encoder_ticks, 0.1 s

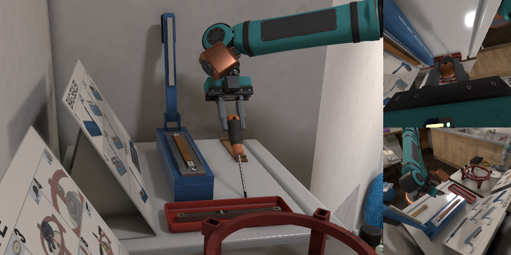R joints 42 3 99 31 99 -124, 552 -285 130, 9 60 -80, -99 15 0, 32. Camera 975 570 429, -33 -89 -31, -94 34 2
2522,2087,3169,2400,3170,637,32

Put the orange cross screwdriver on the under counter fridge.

2551,2120,3190,2394,3149,588,29
